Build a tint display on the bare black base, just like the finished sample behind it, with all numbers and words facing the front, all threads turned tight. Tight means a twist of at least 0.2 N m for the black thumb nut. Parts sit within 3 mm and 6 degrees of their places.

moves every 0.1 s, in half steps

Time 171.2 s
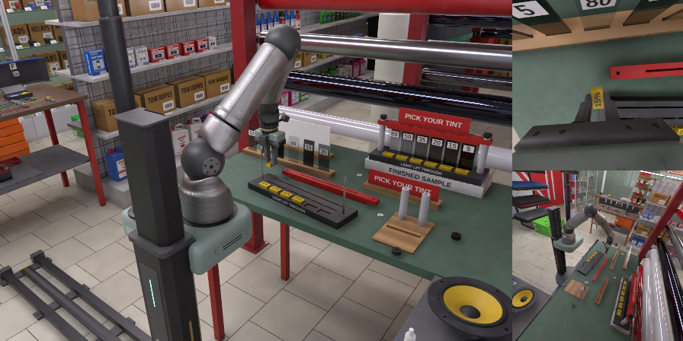C526 R508668613504600499571497430021e515548550

R550490387496586495500
R550490387496588495500
R549492386496588495500e471460448
R550490385495588497500
R550490385494586498500
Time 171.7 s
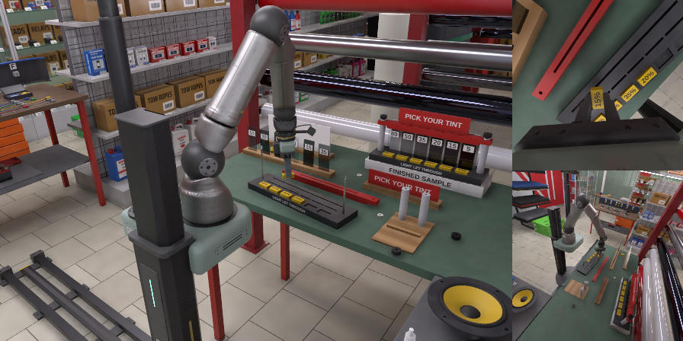C526 R521666584505600493503493400021e506535535

R548492388494582498500
R546496387494576498500
R545500389494570498500e496490457
R542512396496558500500
R540524411496546500500
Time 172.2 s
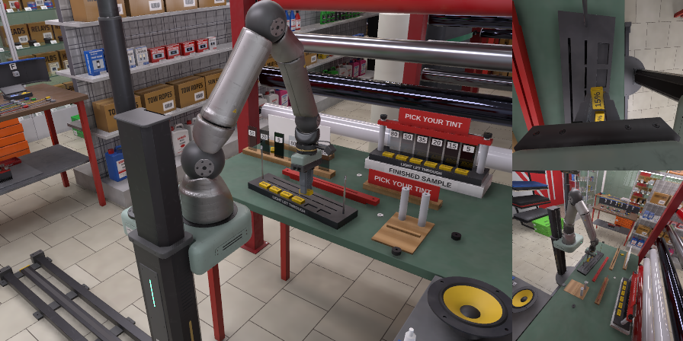C526 R534666551497599487435488424021e504531523

R523530446497528501500
R510532478498512499500
R502520494498504499500
R500508500
hold
